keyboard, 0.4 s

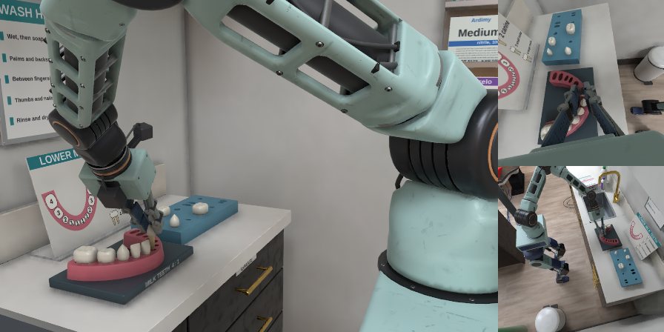R -185 270 772, 14 76 64, 98 0 -21, 14. Base. Camera 1232, 0 21 98, 100 1 0

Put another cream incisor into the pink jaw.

> f10 x6
